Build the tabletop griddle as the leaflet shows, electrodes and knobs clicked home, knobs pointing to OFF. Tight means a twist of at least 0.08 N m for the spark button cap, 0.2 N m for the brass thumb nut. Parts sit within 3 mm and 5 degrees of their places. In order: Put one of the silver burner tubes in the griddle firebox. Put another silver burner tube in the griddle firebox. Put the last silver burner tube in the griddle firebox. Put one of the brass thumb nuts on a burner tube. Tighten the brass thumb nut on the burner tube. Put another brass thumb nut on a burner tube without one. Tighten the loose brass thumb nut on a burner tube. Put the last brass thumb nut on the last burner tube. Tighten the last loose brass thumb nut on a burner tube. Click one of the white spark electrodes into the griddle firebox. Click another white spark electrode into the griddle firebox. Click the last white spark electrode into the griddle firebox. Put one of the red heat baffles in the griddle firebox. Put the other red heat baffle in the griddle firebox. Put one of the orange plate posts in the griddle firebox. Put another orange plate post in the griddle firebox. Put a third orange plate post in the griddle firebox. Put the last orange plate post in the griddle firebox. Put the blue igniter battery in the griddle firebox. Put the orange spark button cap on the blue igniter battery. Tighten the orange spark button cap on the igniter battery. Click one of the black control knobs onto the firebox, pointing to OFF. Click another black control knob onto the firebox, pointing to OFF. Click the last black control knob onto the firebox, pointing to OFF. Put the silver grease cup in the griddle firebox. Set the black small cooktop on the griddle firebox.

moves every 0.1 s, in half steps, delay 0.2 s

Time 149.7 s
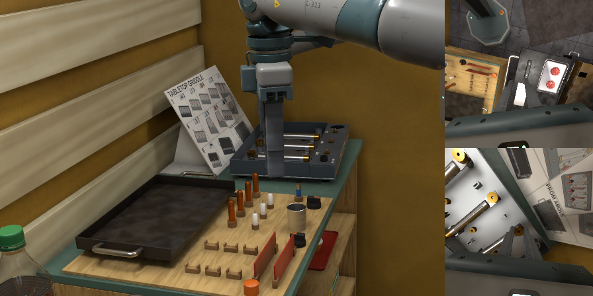C518 R525653759500600500470500595024e601561728 L515585478500600499504499400027e574528417

R502496498500654500500
R502496498500654500500
R502496498500654500500
R502496498500654500500
R502496498500654500500
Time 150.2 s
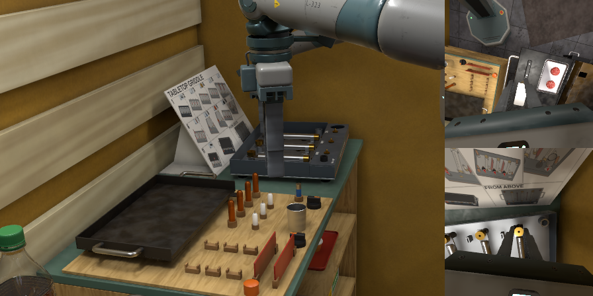C518 R525653759500600500569500573024e601561728 L515585478500600499504499400027e574528417

R502496498500654500500
R502496498500654500500
R502496498500654500500
R502496498500654500500
R502496498500654500500e494496498
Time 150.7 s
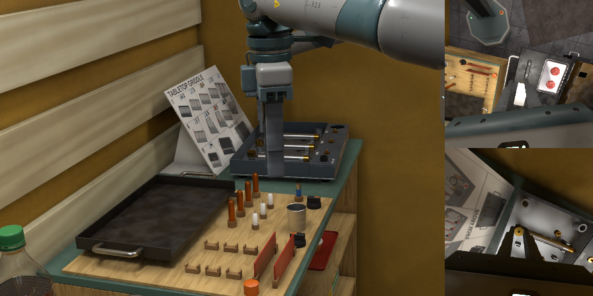C518 R525653759500600500597500476024e601561728 L515585478500600499504499400027e574528417

R502496498500654500500
R502496498500654500500
R502496498500634500500
R502496498500594500500
R502496498500552500500
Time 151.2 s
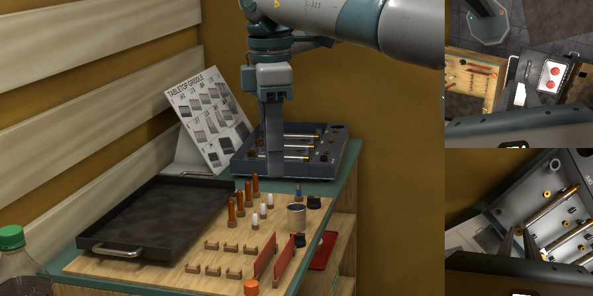C518 R525653759500600500527500404024e601560728 L515585478500600499504499400027e574528417

hold
R502496498500508500500
hold
hold
hold
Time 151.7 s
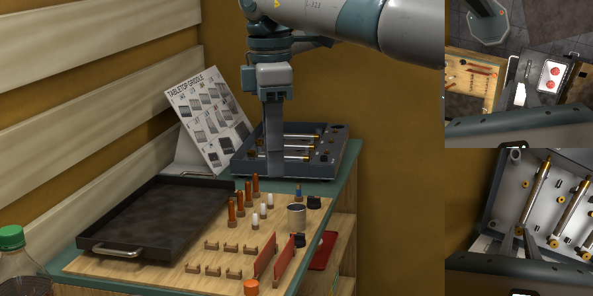C518 R525653759500600500495500400024e601560728 L515585478500600499504499400027e574528417

R502496498500500500511
hold
hold
hold
R502498498500480500500
R502498498500436500500
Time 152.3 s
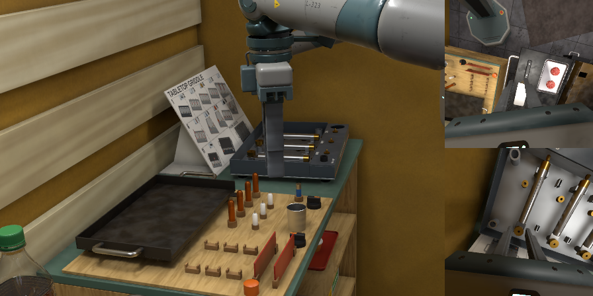C518 R525653759500600500495500400035e601560728 L515585478500600499504499400027e574528417

R502498498500392500500
R502496498500364500500
R502496498500354500500
R502496498500350500500
R504496498500348500500
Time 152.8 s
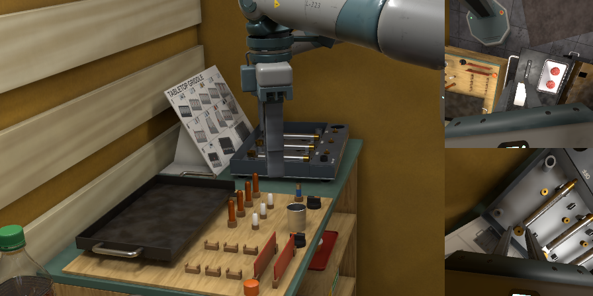C518 R525653759500600500557500418035e601561728 L515585478500600499504499400027e574528417

R502496498500348500500e498496498
R502496498500348502500
R502496498500348502500
R502496498500348500500
R502498498500348500500
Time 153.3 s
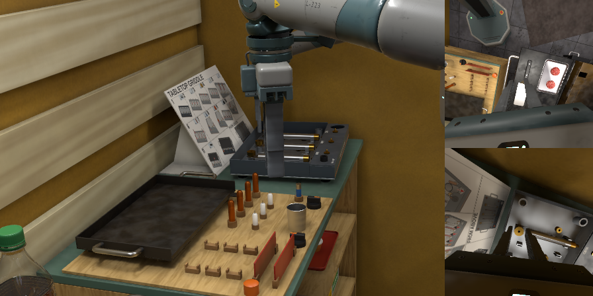C518 R525653759500600500600500509035e601561728 L515585478500600499504499400027e574528417

R502498498500348500500
R502498498500348500500
R504496498500348500500
R504496498500350500500
R502496498500350500500
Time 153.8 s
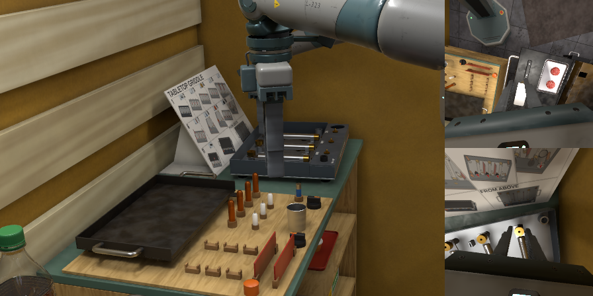C518 R525653759500600500542500591035e601561728 L515585478500600499504499400027e574528417

R502498500500348500500e494496498
R502498500500348500500
R502496500500348500500
R502496498500348500500
R502496498500348500500
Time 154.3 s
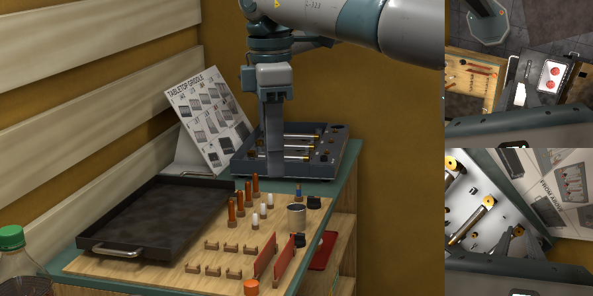C518 R525653759500600500452500588035e601561728 L515585478500600499504499400027e574528417

R502498498500348500500
R502496498500348500500
R502496498500348500500
R504496498500348500500
R504498498500350500500
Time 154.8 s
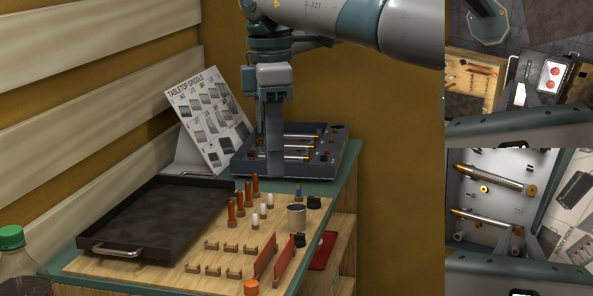C518 R525653759500600500400500502035e601561728 L515585478500600499504499400027e574528417

R502498498500358500500
R502498498500388500500
R502496498500422500465
hold
hold
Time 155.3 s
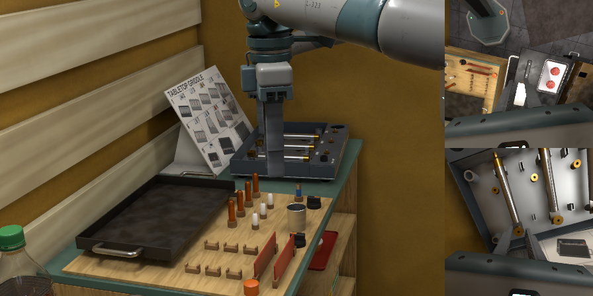C518 R525653759500600500443500418026e601561728 L515585478500600499504499400027e574528417

hold
R502496498500508500500
R502496498500550500500
R502496498500596500500e492496499
R502496498500632500500
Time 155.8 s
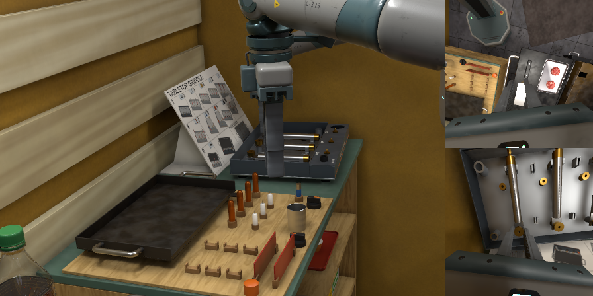C518 R525653759500600500444500417025e601562728 L515585478500600499504499400027e574529417

R502496498500646500500
R502496498500652500500
R502496498500652500500
R502496498500654500500
R502496498500654500500
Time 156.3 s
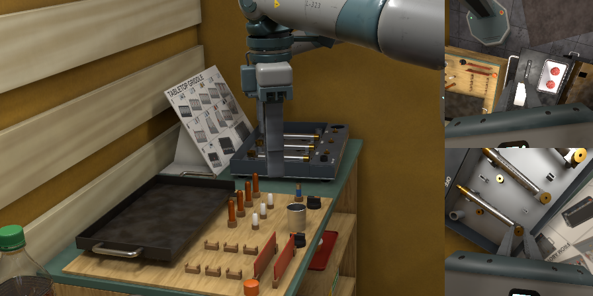C518 R525653759500600500400500499025e601561728 L515585478500600499504499400027e574528417

R502496498500654500500
R502496498500654500500
R502496498500654500500e494496498
R502496498500654500500
R502496498500654500500
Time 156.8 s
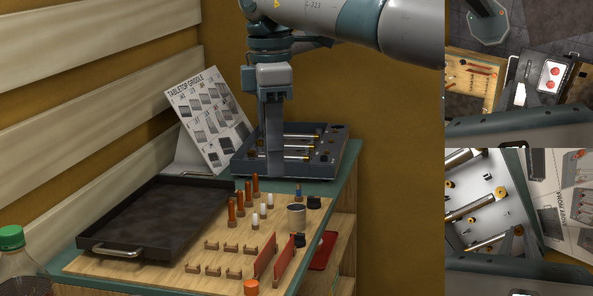C518 R525653759500600500450500587025e601561728 L515585478500600499504499400027e574528417

R502496498500654500500
R502496498500654500500
R502496496500654500500
R502496496500654500500
R502496496500654500500
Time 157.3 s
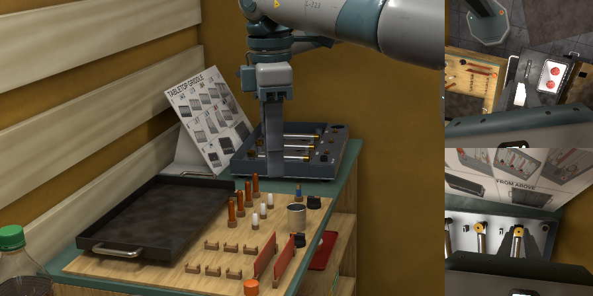C518 R525653759500600500551500586025e601561728 L515585478500600499504499400027e574528417

R502496496500654500500
R502496496500654500500
R502496496500654500500e494496498
R502496496500654500500
R502496496500654500500
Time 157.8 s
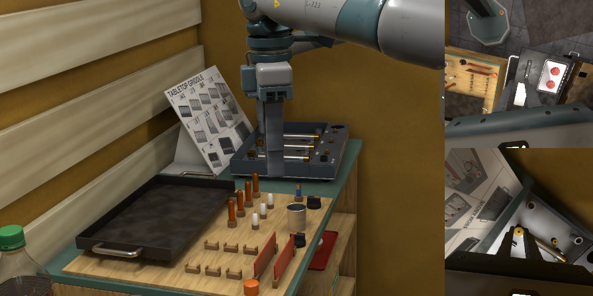C518 R525653759500600500600500498025e601561728 L515585478500600499504499400027e574528417

R502496498500654500500
R502496498500654500500
R502496498500654500500
R504496498500652500500
R504496498500620500500
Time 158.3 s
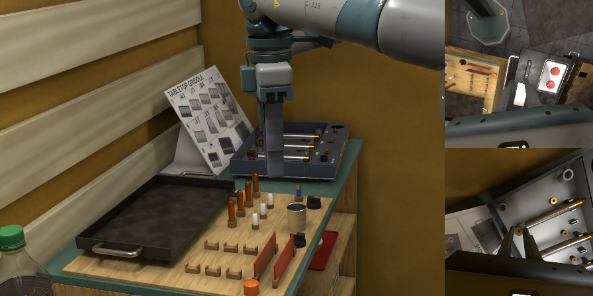C518 R525653759500600500547500412024e601561728 L515585478500600499504499400027e574528417

R504496498500576500500
R504496498500538500500
hold
hold
hold
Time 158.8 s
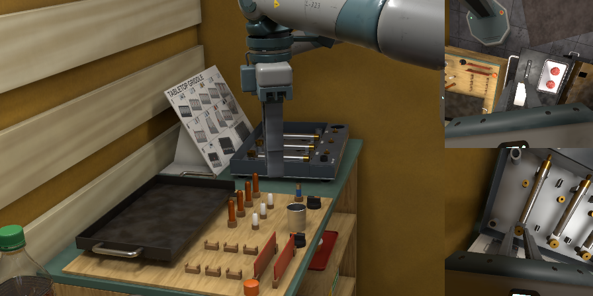C518 R525653759500600500494500400024e601561728 L515585478500600499504499400027e574528417

hold
R504496496500498500511
hold
R504496498500496500500
R502498500500462500500
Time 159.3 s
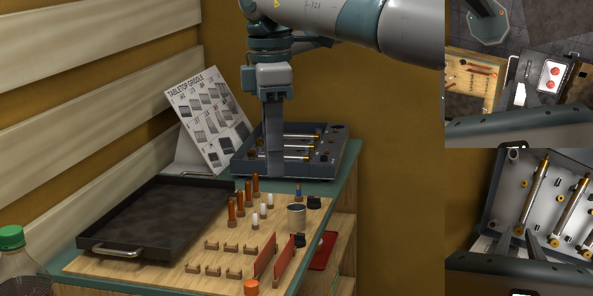C518 R525653759500600500493500400035e601561728 L515585478500600500504500400027e574528417

R500498500500416500500
R500498498500378500500
R502496498500358500500e494496498
R502496498500352500500
R502496498500348502500
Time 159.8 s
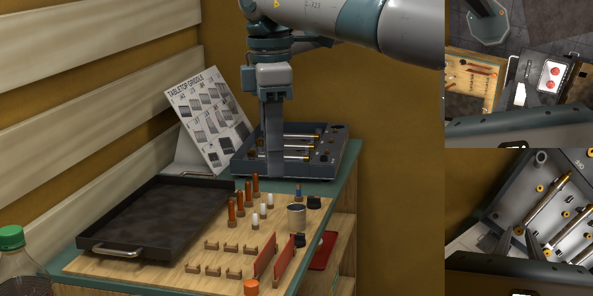C518 R525653759500600500546500411035e600561728 L515585478500600499504499400027e574528417

R502496498500348502500
R502498498500348500500
R502498498500348500500
R502496498500348500500
R504498498500348502500
